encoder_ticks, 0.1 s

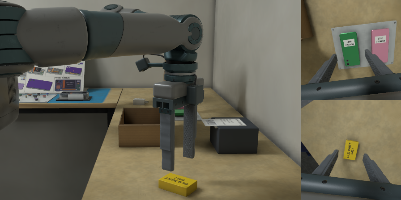R joints 107 47 -102 90 -79 90 -105, 650 -329 70, 0 0 -100, 54 84 0, 75. L joints 118 38 -122 85 113 -79 44, 676 299 74, 0 0 -100, -9 100 0, 85. Torso joints 541. Base. Camera 619 -1018 335, -4 98 -20, 100 4 0
3264,2583,890,3077,1150,3076,852,75,3389,2480,660,3011,3335,1148,2544,85,541,0,0,2048

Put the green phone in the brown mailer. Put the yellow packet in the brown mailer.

3239,2587,883,3085,1133,3052,867,75,3364,2483,656,3023,3317,1174,2555,85,541,0,0,2048
